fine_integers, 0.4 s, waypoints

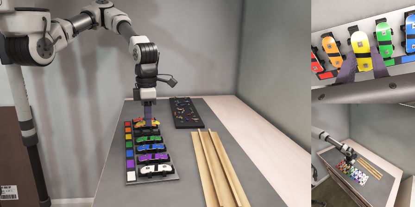R 576 -25 74, 0 0 -100, -3 -100 0, 27. Base. Camera 500 -749 375, 13 94 -31, 99 -15 -2
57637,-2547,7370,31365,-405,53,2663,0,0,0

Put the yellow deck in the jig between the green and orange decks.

57252,-1418,5302,31430,-101,-5,2163,-5,-27,-1
